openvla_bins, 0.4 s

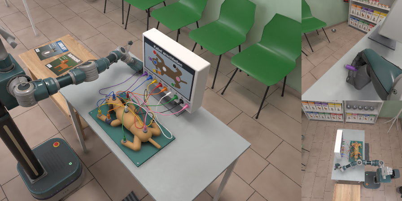R -61 -222 1845, 24 31 92, 85 39 -36, 3, tips 18 33 106, 18 59 108, 7 44 74, -10 40 66, -21 39 60. Base. Camera 1209, 0 -67 -74

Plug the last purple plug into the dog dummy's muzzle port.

128 128 128 128 128 128 0 129 140 122 130 118 122 128 128 125 128 128 125 128 128 126 128 128 128
